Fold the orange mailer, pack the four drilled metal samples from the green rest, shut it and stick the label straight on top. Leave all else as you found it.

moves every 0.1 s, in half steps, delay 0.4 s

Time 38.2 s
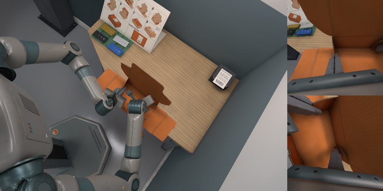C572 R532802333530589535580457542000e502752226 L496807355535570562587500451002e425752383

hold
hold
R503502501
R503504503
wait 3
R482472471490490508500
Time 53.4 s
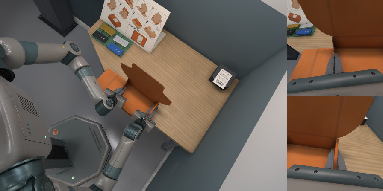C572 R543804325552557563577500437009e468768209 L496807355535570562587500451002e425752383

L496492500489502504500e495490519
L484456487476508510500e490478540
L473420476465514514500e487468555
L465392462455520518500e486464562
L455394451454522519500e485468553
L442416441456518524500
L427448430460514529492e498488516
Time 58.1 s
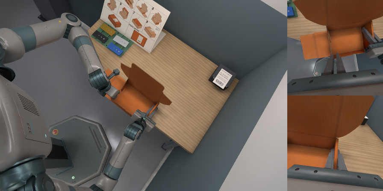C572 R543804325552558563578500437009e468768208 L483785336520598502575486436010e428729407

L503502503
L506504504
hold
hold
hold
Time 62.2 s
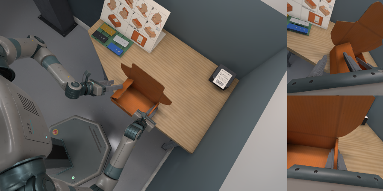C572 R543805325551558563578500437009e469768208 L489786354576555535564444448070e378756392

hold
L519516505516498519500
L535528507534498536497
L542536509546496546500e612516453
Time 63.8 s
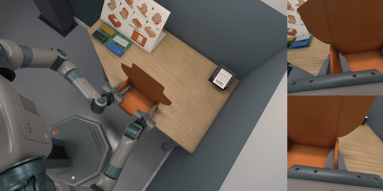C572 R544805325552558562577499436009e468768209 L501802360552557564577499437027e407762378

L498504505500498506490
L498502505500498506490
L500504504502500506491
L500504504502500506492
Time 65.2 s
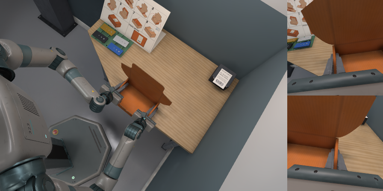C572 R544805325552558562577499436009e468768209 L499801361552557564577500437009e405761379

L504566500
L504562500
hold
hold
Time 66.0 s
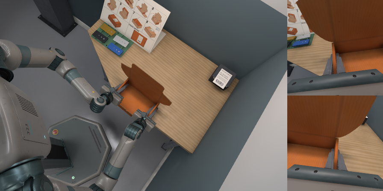C572 R544805325552558562577499437009e469768209 L499804361552558563577500437009e405761378

R499510503502500499500 L505512502
R501496502500500500500 L503496503
R501482502 L503482503e502494510
R501480502 L503478503e504492509
R498480501 L501480502501500497500
L495488498
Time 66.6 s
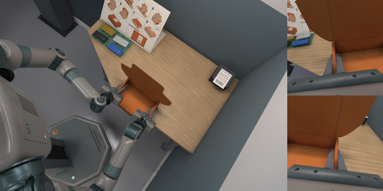C572 R544805325552559562577499436009e468768209 L499805361551558563577500437009e405762378

hold
L497498499500500500500
hold
hold
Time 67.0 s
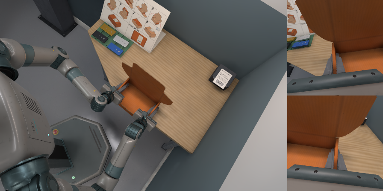C572 R545803325552558562577499436009e468768209 L500803361552558563577500436009e406761380

hold
hold
hold
hold
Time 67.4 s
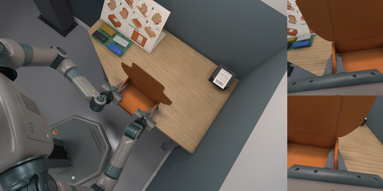C572 R544802325552558562577499436009e468768208 L499802361552558563577500436009e405761380

B503502500
B512506500
B525513500
B537520500
B546525500
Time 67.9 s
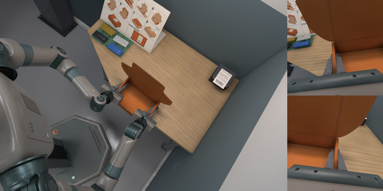C572 R544802325552558562577499436009e468768208 L499802361552558563577500436009e405761380

B551527500
B552528500
B549527500
B543524500
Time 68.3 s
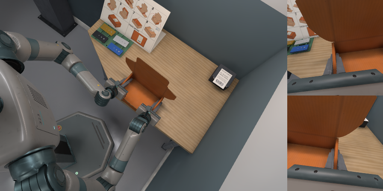C572 R551802335552558562577500436009e474768217 L507802371552558563577500436009e411761388

B534518500
B523512500
hold
hold
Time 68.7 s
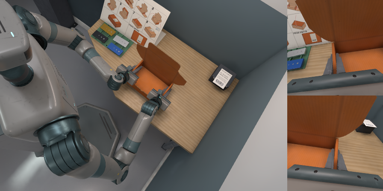C572 R567803358552559562577499436009e491768241 L523802394552558563577500436009e428761412

hold
hold
R501502504
hold
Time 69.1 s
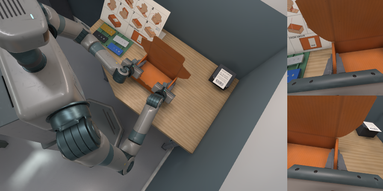C572 R571803364552559562577499436009e495768247 L527802400552559562577500436009e432761418

hold
hold
hold
hold
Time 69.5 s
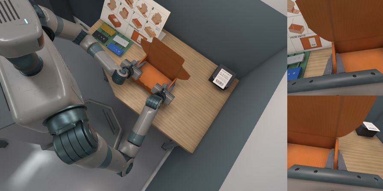C572 R571802362552558562577499436009e495768246 L526802399552558563577500436009e432761417

hold
hold
hold
R497504499500500500500 L497506499
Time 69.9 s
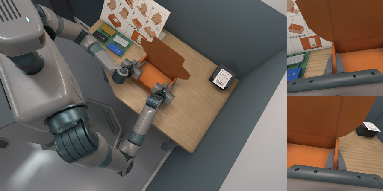C572 R571802363552558562577499436009e495768246 L526802399552558563577500436009e432761418

R497508499 L497514499
R497512499 L497514499
R497512499 L497510499500500500531
R498508501
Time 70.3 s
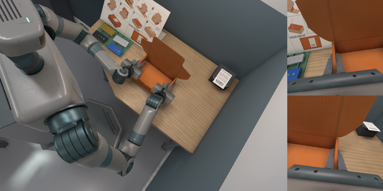C572 R571803363552559562577499436009e495768246 L526802399552558563577500436009e432761418

hold
hold
R499500498499500498531 L497498499497500503500
L492492490481500516500
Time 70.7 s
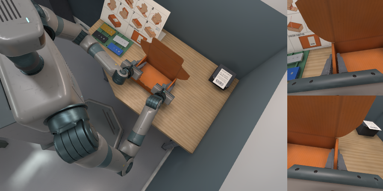C572 R571805363552559562577499436009e494768246 L526804399552558563577500436033e431761417

R496494495498500501500 L485484480463500530500
R485464480489502511500 L480474471447502541500e522482523
R471426460478502520500 L476462467438504544500e526478528
R465398445467498526500 L474434467431506538500e521474537
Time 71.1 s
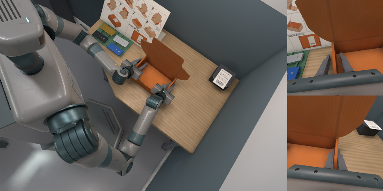C572 R571805363552559562577499436027e494768247 L526804399551559562577500436040e431761417

R467392440461490526500 L470412469430510530500e511472543
R489404440457474522500 L458414482443524525500
R512418444455458516506 L446432500460542523500
R534430445455442512500 L434458518476560520500
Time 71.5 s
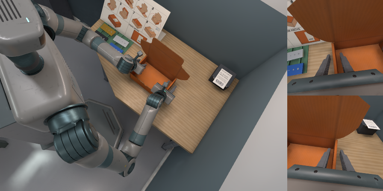C572 R568798359548566557577500436040e497767246 L523800395536584541577499436040e434759420

R546436449457430511512 L428476531488570518500
R553440455463424510500 L425488539495576515500
R553440461470420510505 L425494543499576513500
R550442475477420512500 L424496548503578512500
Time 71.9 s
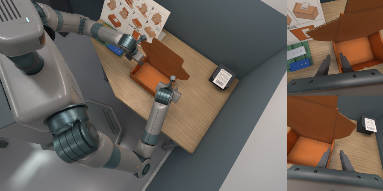C572 R567784350532583546585495448046e514759245 L516788393526596509567489427040e434754428

R548444490483420511503e586414543 L426498551505578513504
R542448509489418511500e573424559 L428500557507578512500
R539452523496418510500 L430502561510576513505
R536454537504416509500 L431504564512576513500
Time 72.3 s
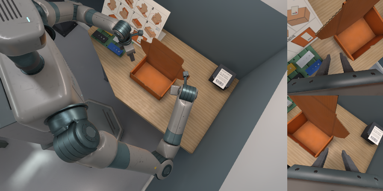C572 R577774343507593536600494495057e540739245 L503786400518598497527492404040e422742446

R531458546508418510500 L430504562512576513504
R523462551512426508500 L433506564511576511500
R509470555512436508500 L437514558509572512504
R486480557510454504500 L451544544506556510500
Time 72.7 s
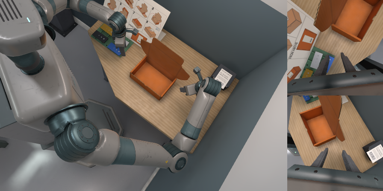C572 R584766346486594530592501540060e552727255 L492787410509600496484498401049e414732456

R465492557508470503500 L468568528503536507500
R445502557504484500500 L484562513501518504500
R436506556 L493538503
R428508557502498499500 L497512499
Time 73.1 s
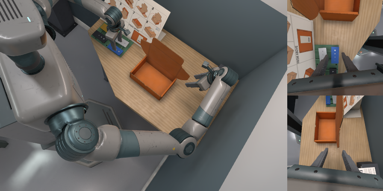C572 R587761353471592528572502570060e556719266 L483788419502600499449501414057e409724462

R429510554
R447508539
R471502520500500500460
R490498506500500500460
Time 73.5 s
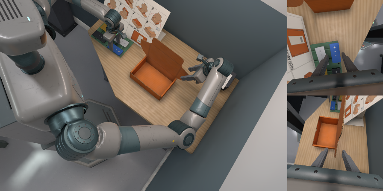C572 R579762363468591527564500576060e556719274 L480798422500600500440500420057e406724462

R497498499500500500460
R499498496500500500480
hold
hold
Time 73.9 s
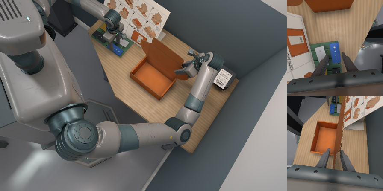C572 R571763370468591527564500576027e553722278 L480798422500600500440500420057e405724462

hold
hold
R498498494 L497496497
R497496493 L495494493
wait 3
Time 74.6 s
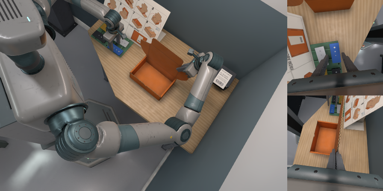C572 R571763370468591527564500576002e553722279 L480798422500600500440500420057e405724462

hold
L501518497
L503538497
L503552497
L501548497
